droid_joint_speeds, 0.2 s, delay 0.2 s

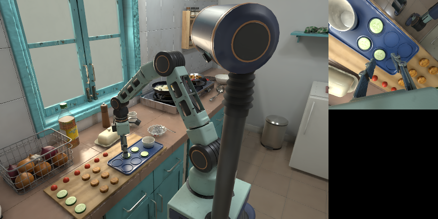R joints 14 30 12 105 -9 46 -50, 509 -33 72, 0 0 -100, -80 60 0, 55. Torso joints 319. Base. Camera -209 618 750, 52 -74 -42, -82 -58 0

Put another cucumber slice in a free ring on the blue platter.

[-0.46, -0.05, 0.06, 0.14, -0.03, -0.08, 0.55, 0.60, 0.000, 0.000, 0.000, 0.00]
